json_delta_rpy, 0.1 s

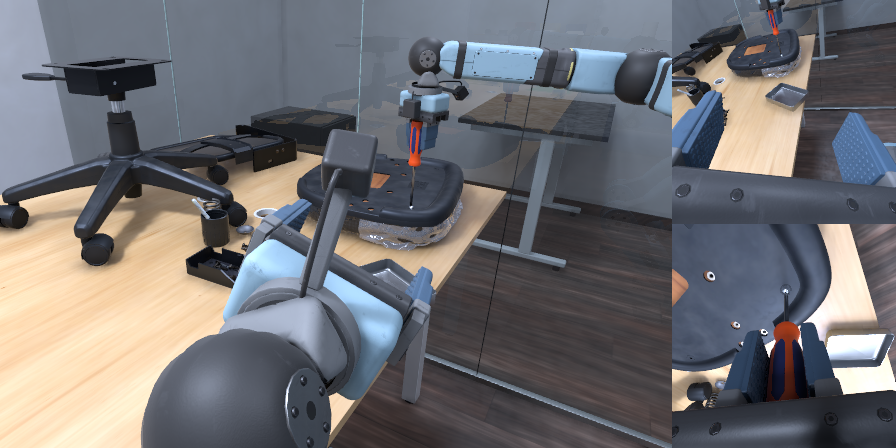R 677 -501 233, -1 -3 -100, -94 35 0, 29. L 480 181 320, 21 -97 -7, -91 -17 -38, 94. Camera 338 455 492, 45 -79 -42, -86 -50 2

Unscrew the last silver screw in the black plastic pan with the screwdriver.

{"right": {"position": {"x": 2.2, "y": -0.2, "z": 0.0}, "rotation": {"roll": 0.2, "pitch": 0.1, "yaw": 10.5}, "grip": 0.21}}
